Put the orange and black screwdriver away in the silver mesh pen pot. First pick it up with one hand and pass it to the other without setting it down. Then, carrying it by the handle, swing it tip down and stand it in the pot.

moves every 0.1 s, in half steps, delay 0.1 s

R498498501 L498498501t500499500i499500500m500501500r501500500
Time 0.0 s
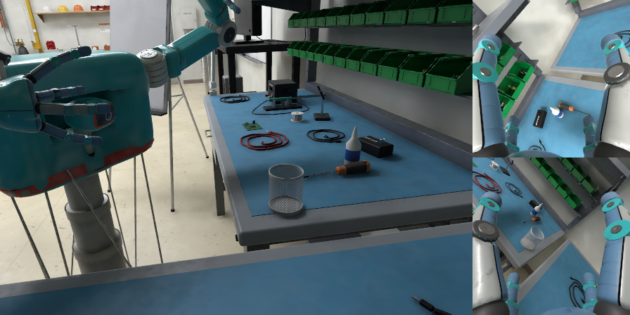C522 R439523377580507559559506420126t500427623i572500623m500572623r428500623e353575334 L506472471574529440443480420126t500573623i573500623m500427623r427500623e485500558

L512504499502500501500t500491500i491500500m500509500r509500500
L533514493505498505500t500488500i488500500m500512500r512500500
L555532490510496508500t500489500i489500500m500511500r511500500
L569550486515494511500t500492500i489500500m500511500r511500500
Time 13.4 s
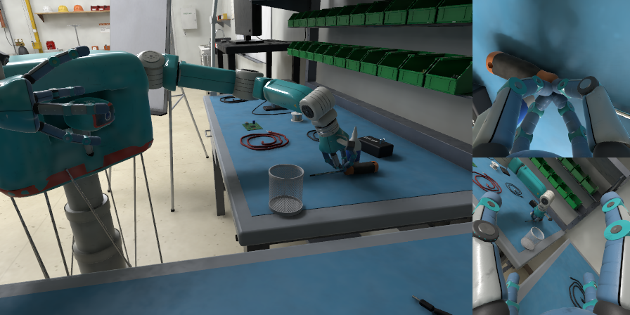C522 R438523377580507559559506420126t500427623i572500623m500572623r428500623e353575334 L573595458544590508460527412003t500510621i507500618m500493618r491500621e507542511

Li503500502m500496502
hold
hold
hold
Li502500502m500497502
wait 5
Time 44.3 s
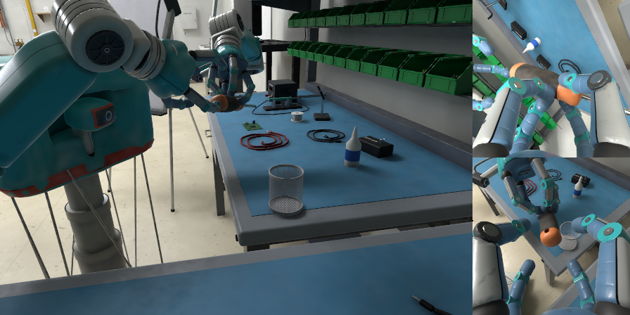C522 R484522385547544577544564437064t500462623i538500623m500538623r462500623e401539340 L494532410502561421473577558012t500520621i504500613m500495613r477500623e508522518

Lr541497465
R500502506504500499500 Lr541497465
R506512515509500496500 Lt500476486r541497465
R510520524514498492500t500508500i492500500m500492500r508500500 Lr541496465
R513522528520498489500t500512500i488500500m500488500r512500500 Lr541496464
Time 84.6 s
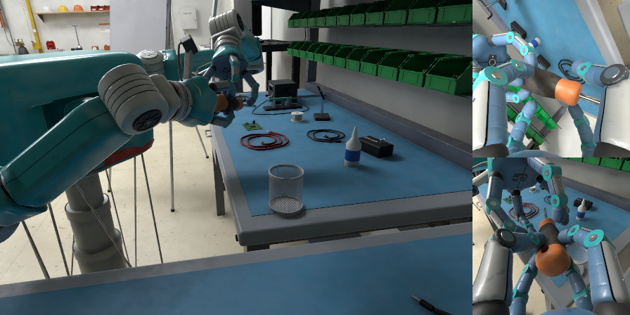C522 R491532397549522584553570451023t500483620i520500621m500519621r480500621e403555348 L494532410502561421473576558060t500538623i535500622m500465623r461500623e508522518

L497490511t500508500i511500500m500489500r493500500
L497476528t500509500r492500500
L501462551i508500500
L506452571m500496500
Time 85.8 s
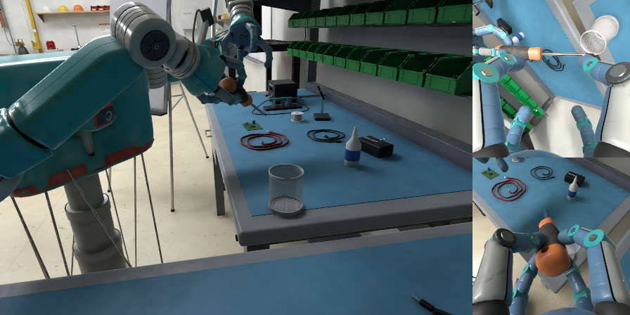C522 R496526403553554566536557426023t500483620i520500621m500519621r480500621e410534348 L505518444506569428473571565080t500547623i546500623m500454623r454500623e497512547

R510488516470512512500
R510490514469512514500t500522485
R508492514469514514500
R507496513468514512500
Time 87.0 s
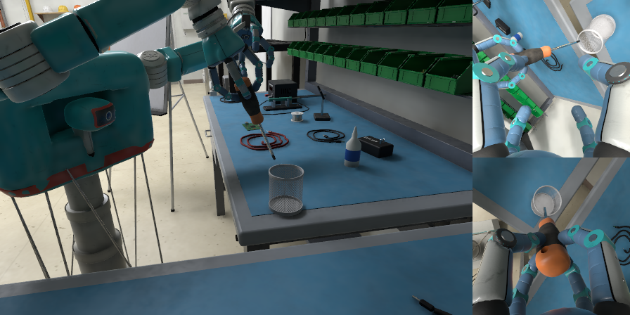C522 R503530409542590510505509401023t500483620i519500621m500519621r480500621e421507372 L505518444506569428473571565080t500547623i546500623m500454623r454500623e497512547

hold
hold
R502498508498500492500
R506502515496502486500
R510530514499502488500
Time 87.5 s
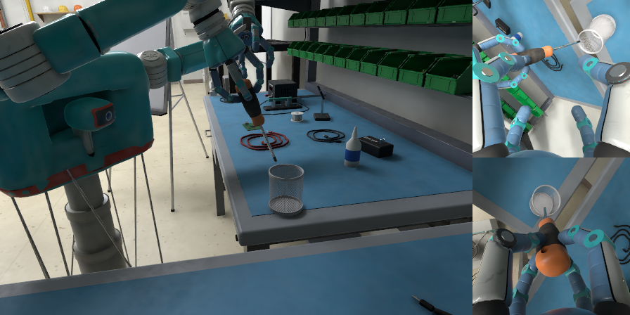C522 R503530410545589509505508400023t500483620i519500621m500519621r480500621e421508371 L505518444506569428473571565080t500547623i546500623m500454623r454500623e497512547

R516558512500502494500
R521574511
R523580510499500498500
R521576509
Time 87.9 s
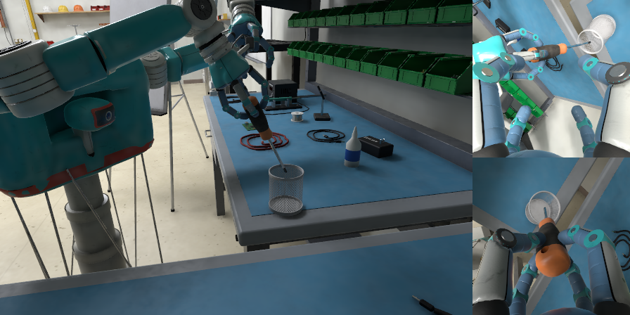C522 R508544413549587508503507400023t500483620i519500621m500519621r480500621e422516372 L505518444506569428473570566080t500547623i546500623m500454623r454500623e497512547

R519566508
R514548505
R507532504
R502512501
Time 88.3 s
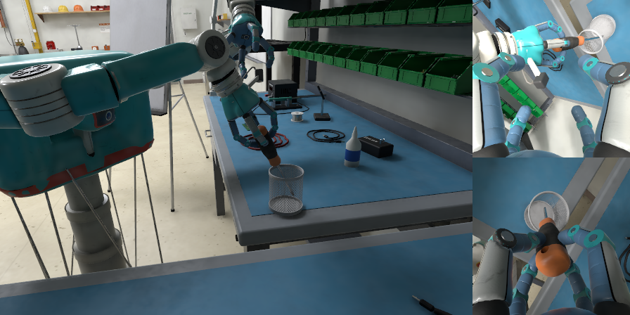C522 R512558414549587508503507400023t500483620i519500621m500519621r480500621e424523374 L505518444506569428473570565080t500547623i546500623m500454623r454500623e497512547

hold
R499498502
hold
hold
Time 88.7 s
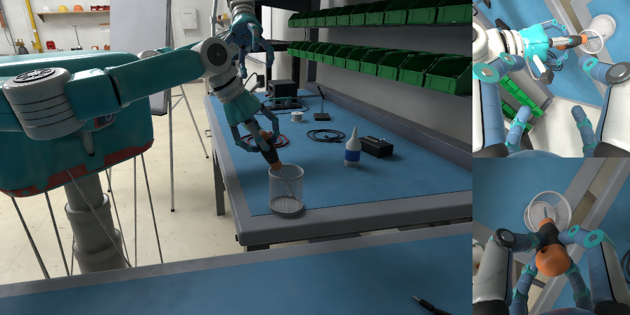C522 R512559414549587508503507400023t500483620i519500621m500519621r480500621e424523374 L505518444506569428473571565080t500547623i546500623m500454623r454500623e497512547

hold
R498498501
R500502500
R500506500498500501500
R501508502
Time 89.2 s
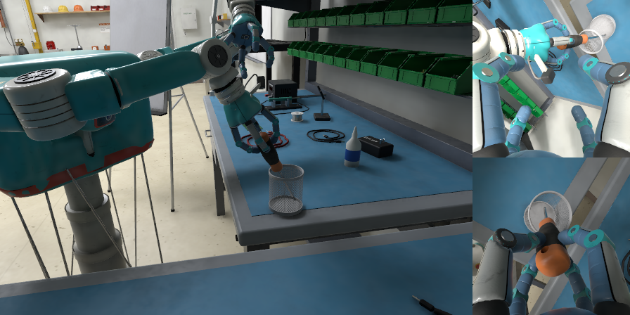C522 R512560414549587508503507400023t500483620i519500621m500519621r480500621e424523374 L505518444506569428473571565080t500547623i546500623m500454623r454500623e497512547

R501508502
R501508502
R500508500t500521487i463500470r538500470
R498496501
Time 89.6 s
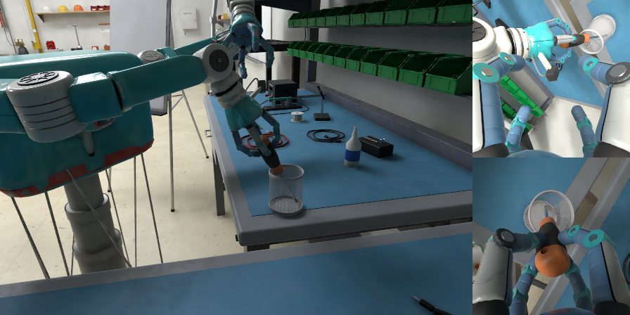C522 R512562414549587507503507400023t500483620i519500621m500519621r480500621e424524375 L505518444506569428473571565080t500547623i546500623m500454623r454500623e497512547

hold
hold
R498496501
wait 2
Rt500517490i470500480m500470479r531500479
Rt500506497i488500495m500488495r512500495
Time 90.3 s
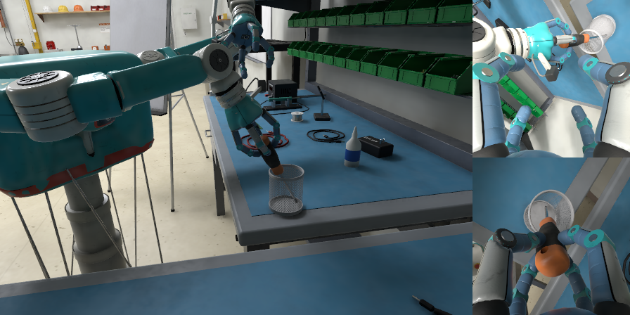C522 R512562414549587507503507400024t500482620i520500621m500519622r479500622e424524375 L505518444506569428473571565080t500547623i546500623m500454623r454500623e497512547

Rt500499500i501500500m500501500r499500500
Rt500498500i502500500m500502500r498500500
Rt500497500i502500500m500503500r498500500
Rt500496500i503500500m500503500r497500500
Rt500486502i514500501m500515501r487500501
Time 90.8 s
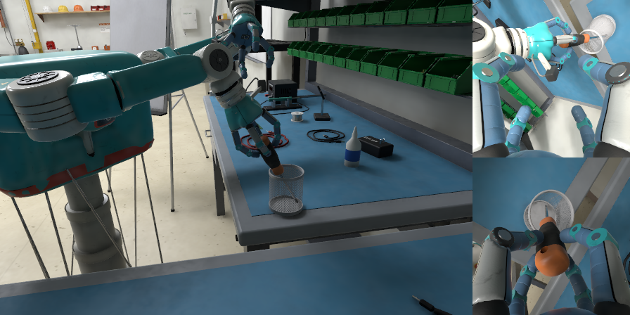C522 R512562414549587507503507400031t500478621i523500621m500523622r476500622e424524375 L505518444506569428473571565080t500547623i546500623m500454623r454500623e497512547

Rt500486502i514500501r487500501
Rt500488502
Ri506500501m500506500
hold
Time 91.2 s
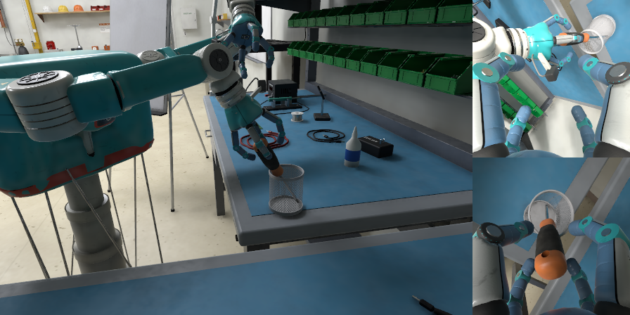C522 R512562414549587507503507400059t500464623i536500623m500536623r464500623e424524375 L505518444506569428473571565080t500547623i546500623m500454623r454500623e497512547

Rt500498500
R498496501t500496500i504500500m500504500r496500500
R494486500t500488500i512500500m500512500r488500500
R484472496t500486500i514500500m500514500r486500500
R469452494
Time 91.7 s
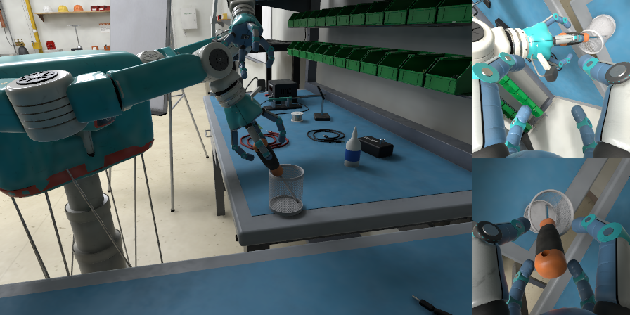C522 R512560414549587507503507400074t500456623i543500623m500543623r457500623e423523373 L505518444506569428473571565080t500547623i546500623m500454623r454500623e497512547

R456434491
R446430491
R438436491
R438448491i501500500
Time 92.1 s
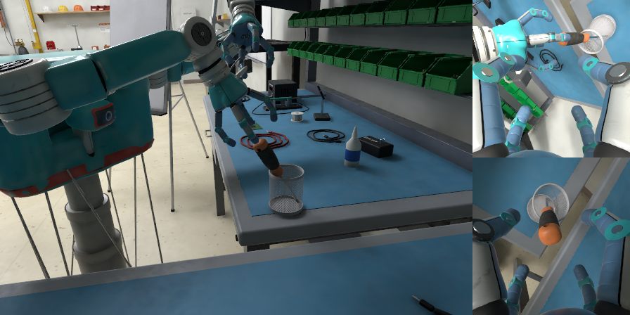C522 R502547412550587507503506400090t500448623i551500623m500551623r449500623e419516364 L505518444506569428473571565080t500547623i546500623m500454623r454500623e497512547

R440460493
R451474496
R467484498
R484490500
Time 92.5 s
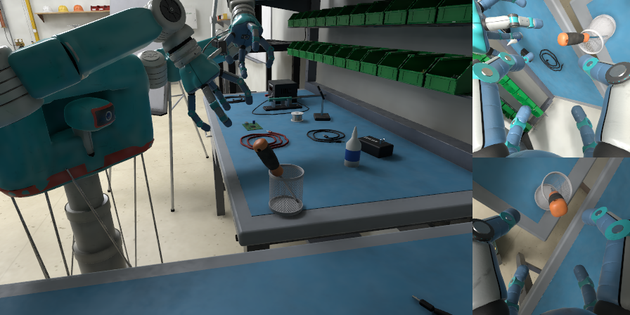C522 R490539410550586507504506400090t500448623i551500623m500551623r449500623e415513357 L505518444506569428473571565080t500547623i546500623m500454623r454500623e497512547

hold
hold
R499498502
hold
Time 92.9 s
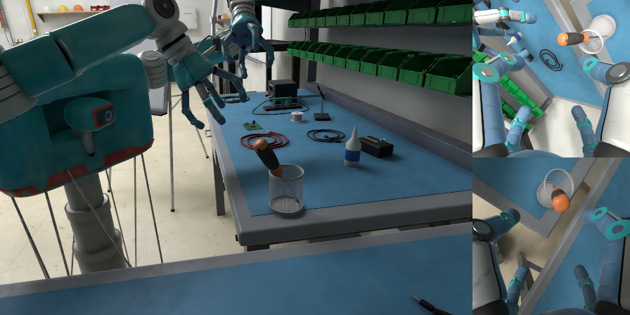C522 R489539410549587507503506400090t500448623i551500623m500551623r449500623e415513357 L505518444506569428473571565080t500547623i546500623m500454623r454500623e497512547

hold
hold
hold
hold
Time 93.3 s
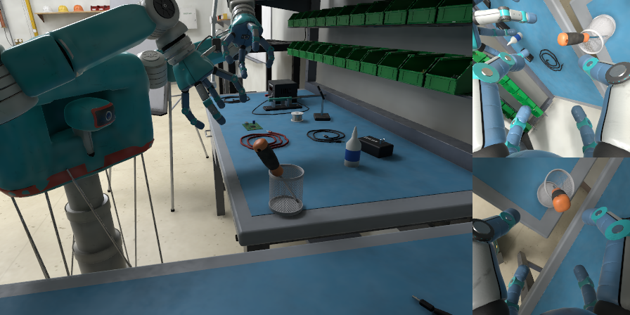C522 R489539410549587507503506400090t500448623i551500623m500551623r449500623e415513357 L505518444506569428473571565080t500547623i546500623m500454623r454500623e497512547

hold
hold
hold
hold
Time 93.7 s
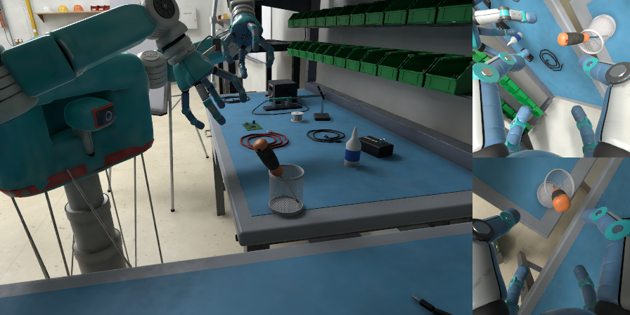C522 R489539410549587507503506400090t500448623i551500623m500551623r449500623e415513357 L505518444506569428473571565080t500547623i546500623m500454623r454500623e497512547

done
